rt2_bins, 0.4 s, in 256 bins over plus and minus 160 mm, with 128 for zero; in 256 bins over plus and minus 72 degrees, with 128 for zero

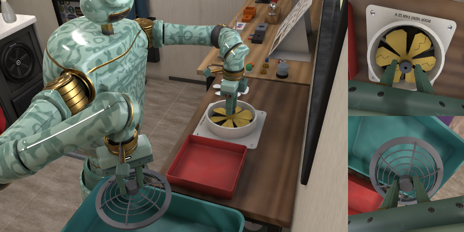R 401 -411 152, 1 0 -100, -72 -70 0, 31. L 514 77 73, 0 -1 -100, 5 100 -1, 38. Base. Camera 725 -830 714, -35 73 -58, 92 38 -7

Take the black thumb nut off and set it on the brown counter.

0 128 128 128 128 128 128 255 128 128 128 128 128 126 166 128 128 128
